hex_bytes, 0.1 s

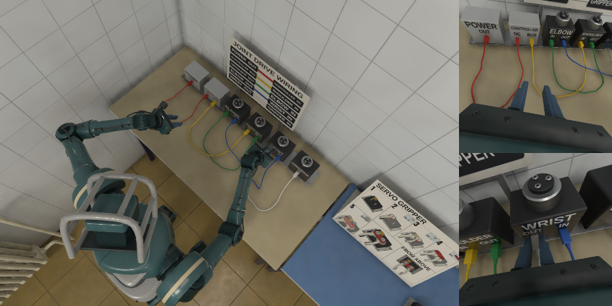R 229 1413 549, 50 69 52, 72 0 -69, 15. L -194 1325 654, 58 72 38, 54 1 -84, 30. Base. Camera 2262, 3 93 35, 100 -3 0

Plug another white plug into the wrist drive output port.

7ED7FF7EB800800800FFF800800800800800800BAB804800801
